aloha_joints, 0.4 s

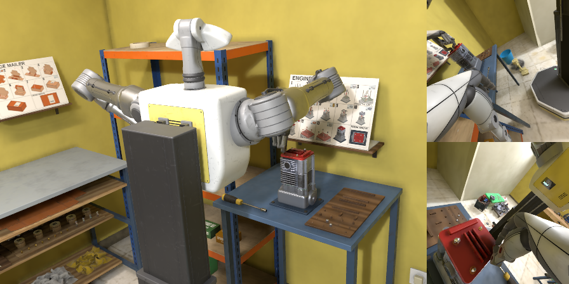R joints 92 21 -101 59 -53 100 30, 556 -3 241, 0 0 -100, -94 -35 0, 0, tips 18 42 123, 19 61 124, 7 49 68, -11 46 60. L joints 17 102 -67 141 80 -16 -36, 311 360 117, 0 0 -100, -30 95 0, 74, tips 9 10 133, 16 -112 134, 6 -47 81, -11 -43 72. Torso joints 873. Base. Camera -827 -788 817, 73 61 -31, 62 -78 -8
[0.296, 1.782, -1.170, 2.465, 1.404, -0.275, -0.622, 0.71, 0.009, 0.010, 0.133, 0.016, -0.112, 0.134, 0.006, -0.047, 0.081, -0.011, -0.043, 0.072, 1.613, 0.362, -1.760, 1.029, -0.930, 1.751, 0.521, 0.00, 0.018, 0.042, 0.123, 0.019, 0.061, 0.124, 0.007, 0.049, 0.068, -0.011, 0.046, 0.060, 0.873, 0.000, 0.000, 0.000]

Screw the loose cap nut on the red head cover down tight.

[0.298, 1.783, -1.170, 2.465, 1.413, -0.276, -0.629, 0.71, 0.009, 0.010, 0.133, 0.017, -0.113, 0.134, 0.006, -0.047, 0.081, -0.011, -0.043, 0.072, 1.521, 0.565, -1.702, 1.202, -0.731, 1.369, 1.192, 0.00, 0.020, 0.054, 0.118, 0.021, 0.050, 0.118, 0.007, 0.049, 0.069, -0.011, 0.046, 0.060, 0.873, 0.000, 0.000, 0.000]
